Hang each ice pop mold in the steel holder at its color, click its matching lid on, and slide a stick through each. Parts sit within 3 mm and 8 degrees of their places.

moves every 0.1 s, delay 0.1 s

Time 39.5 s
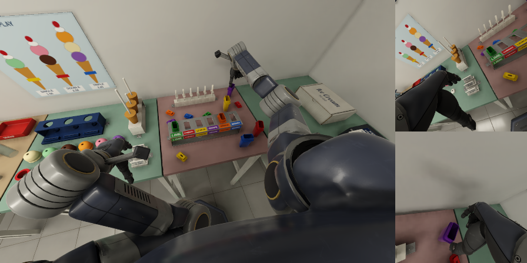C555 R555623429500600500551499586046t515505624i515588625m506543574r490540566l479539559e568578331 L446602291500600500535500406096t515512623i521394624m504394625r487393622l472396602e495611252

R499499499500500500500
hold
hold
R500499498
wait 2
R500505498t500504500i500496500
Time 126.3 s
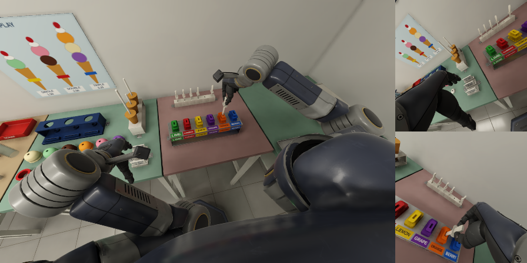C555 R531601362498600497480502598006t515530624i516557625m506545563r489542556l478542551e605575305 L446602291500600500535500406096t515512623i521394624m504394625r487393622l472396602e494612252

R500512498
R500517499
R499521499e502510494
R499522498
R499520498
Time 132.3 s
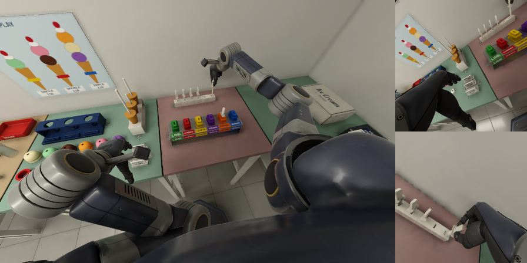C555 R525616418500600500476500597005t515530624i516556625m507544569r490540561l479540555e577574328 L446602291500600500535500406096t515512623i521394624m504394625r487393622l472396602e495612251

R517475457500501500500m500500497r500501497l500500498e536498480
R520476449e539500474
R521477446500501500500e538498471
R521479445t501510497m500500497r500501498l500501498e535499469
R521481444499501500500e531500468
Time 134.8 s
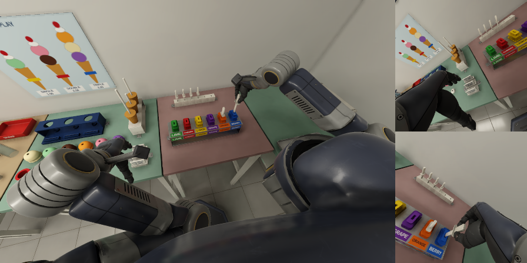C555 R546602365499600505480495598005t515530624i516556625m507545563r490542556l478542551e611579292 L446602291500600500535500406096t515512623i521394624m504394625r487393622l472396602e494611252

R499518498
R499521499e499512493
R500522499e499510493
R500520499
R500515499
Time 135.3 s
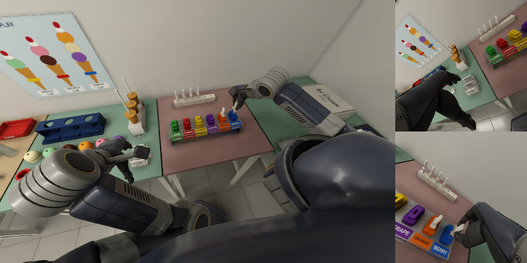C555 R546614365499600505480495598005t515530624i516556625m507545563r490542556l478542551e610585289 L446602291500600500535500406096t515512623i521394624m504394625r487393622l472396602e494612252

R499509499
R499504499
R499502498
hold
hold
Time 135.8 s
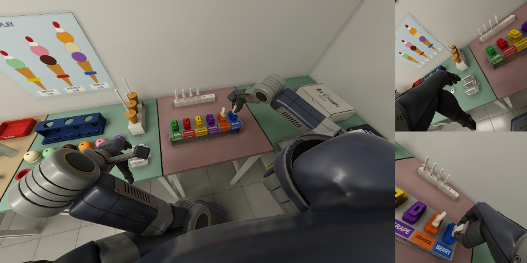C555 R546617365499600505480495598005t515530624i516556625m507545563r490542556l478542551e610588288 L446602291500600500535500406096t515512623i521394624m504394625r487393622l472396602e494612252

hold
R500498499t501505499i501495499
Rt499500500i500499500
R500498499t500498500i500501500
R499497499t500497500i500502500
R499497499t500497500i499504500
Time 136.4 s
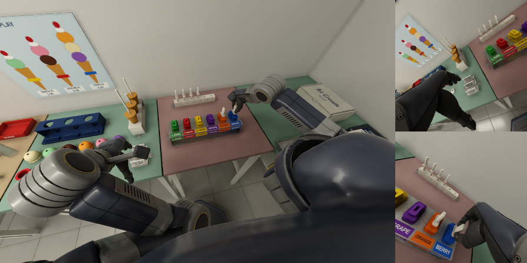C555 R546616365499600505480495598008t515528624i516557626m507545563r490542556l478542551e610587288 L446602291500600500535500406096t515512623i521394624m504394625r487393622l472396602e494612252

R499496498t500493500i499511500m500500502r500499502l500499501
R499491498t500490500i499515500m500500504r501497503l501497503
R499485499t500494500m500500505r500499506l500499504
R498478501m499499508r500500504l500499503
R494475505m499499507r500500503l501499505e499481516
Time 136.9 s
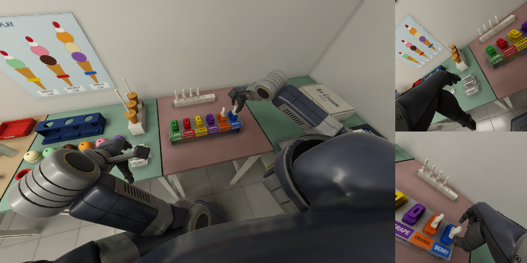C555 R546611365499600505480495598025t515519624i515573626m507545568r490540561l478540554e610584290 L446602291500600500535500406096t515512623i521394624m504394625r487393622l472396602e494612252

R485482515r500500502
R475490527499500499500m500500502r500500502l501500504
R467498537r500500502l500500502
R463503542499500500500r500500502e467492545
R462507543499500500500m500500501r500500502e465491541
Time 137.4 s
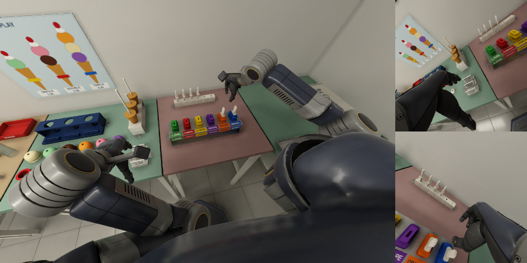C555 R533605379500600504480496598025t515519624i515574626m506544573r490540564l479539559e599577311 L446602291500600500535500406096t515512623i521394624m504394625r487393622l472396602e494612252

R462508543e461492538
R462509543500499500500e458495534
R462511543500499500500e455497530
R463513541500500499500e453497526
R466514538500500499500e453498521
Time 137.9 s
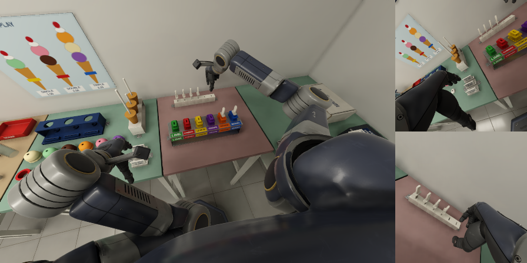C555 R513611404500600501479499598025t515519624i515574626m506543574r490540566l479539560e575573329 L446602291500600500535500406096t515512623i521394624m504394625r487393622l472396602e494612252

R474514529e461499515
R483513520
R492511510501500500500
R498507502
R500503499
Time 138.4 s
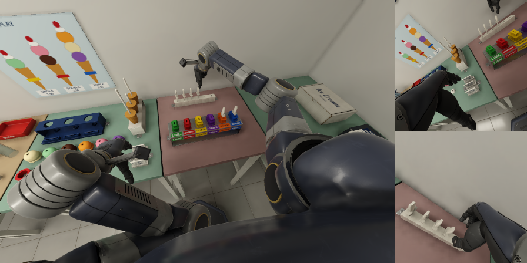C555 R502618416501600500479500598025t515519624i515574626m506543574r490540566l479539560e563574334 L447602291500600500535500406096t515512623i521394624m504394625r487393622l472396602e495612252

R500501499
hold
hold
hold
R499507498500499500500t500505500i500493500
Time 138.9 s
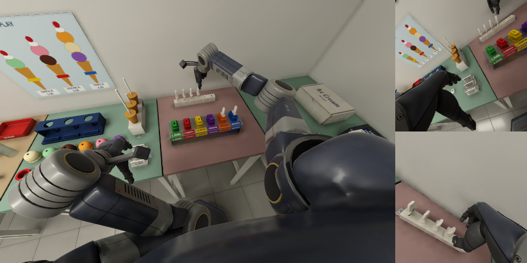C555 R502619416501600500479500598025t515519624i515574626m506543574r490540566l479539560e563574334 L447602291500600500535500406096t515512623i521394624m504394625r487393622l472396602e495612252

R498514497
R498517498500499501500t500505500i500493499
R498517498t500504500i500493499
R499512498t500504500i500494500
R499507498t500504500
